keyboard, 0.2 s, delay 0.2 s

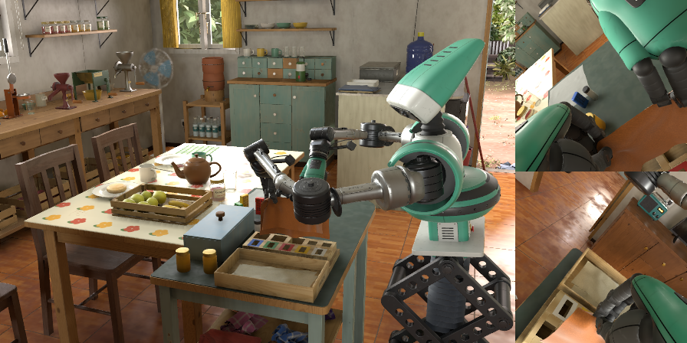R 180 600 1622, 0 100 1, -35 1 -94, 0, tips 14 54 119, 19 60 126, 4 60 123, -13 56 121, -28 58 109. L 39 608 1658, 1 100 0, -36 0 -93, 0, tips 20 -48 119, 21 -61 125, 5 -45 125, -13 -48 122, -28 -86 110. Base. Camera 1594, -1 29 96, 100 2 0

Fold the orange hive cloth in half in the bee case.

R> a12 f2 s24 L> a12 f2 s24
